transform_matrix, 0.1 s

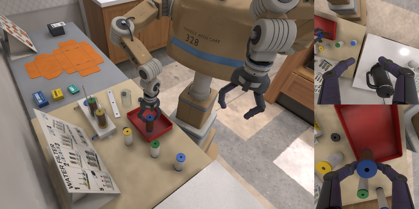R 360 -105 125, 0 -1 -100, -78 63 0, 35, tips 0 -25 145, 0 26 146. L 405 239 462, 0 0 -100, -1 100 0, 54, tips 0 35 146, 0 -35 147. Base. Camera 871 255 888, -58 -37 -72, -56 82 4
right matrix: -0.630 -0.777 -0.001 0.360 -0.777 0.630 -0.006 -0.105 0.005 -0.003 -1.000 0.125; gripper: 0.035; thumb: 0.000 -0.025 0.145; index: 0.000 0.026 0.146
left matrix: -1.000 -0.006 -0.004 0.405 -0.006 1.000 0.002 0.239 0.004 0.002 -1.000 0.462; gripper: 0.054; thumb: 0.000 0.035 0.146; index: 0.000 -0.035 0.147
base: 0.000 0.000 0.000

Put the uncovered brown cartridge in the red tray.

right matrix: -0.629 -0.777 0.006 0.360 -0.777 0.629 -0.001 -0.099 -0.003 -0.005 -1.000 0.099; gripper: 0.020; thumb: 0.000 -0.004 0.138; index: 0.000 -0.005 0.134
left matrix: -1.000 -0.005 -0.004 0.406 -0.005 1.000 0.002 0.239 0.004 0.002 -1.000 0.462
